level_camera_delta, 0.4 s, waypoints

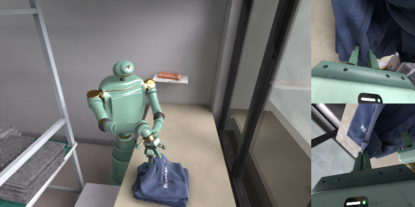R 27 813 846, 46 85 -23, -63 50 59, 3. L -33 987 937, -8 91 -42, -17 -42 -89, 25. Base. Camera 1877, 0 47 88, 100 -1 0

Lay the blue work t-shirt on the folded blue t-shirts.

R500500500500500500497 L500496501500500500484 B500500500
